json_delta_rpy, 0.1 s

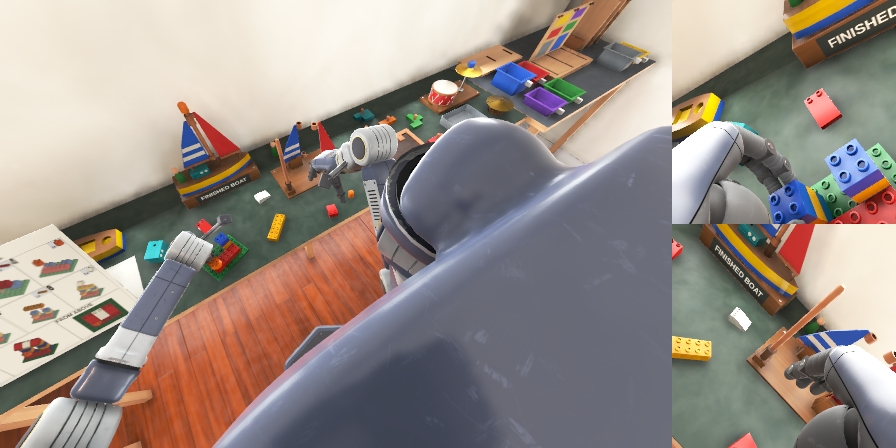R 378 -339 203, 0 0 -100, 100 0 0, 96, tips 15 -12 123, 21 106 124, 4 106 125, -13 107 122, -28 104 102. L 552 9 64, 3 0 -100, -99 -13 -3, 25, tips 14 -27 124, 22 -67 125, 5 -67 124, -10 -43 55, -22 -42 50. Base. Camera 75 -50 726, 34 -37 -87, -73 -68 0

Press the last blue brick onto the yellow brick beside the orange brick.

{"right": {"position": {"x": -0.3, "y": 0.1, "z": 0.2}}, "left": {"grip": 0.10, "thumb": {"thumb_x": 1.8, "thumb_y": 0.3, "thumb_z": 0.0}}}
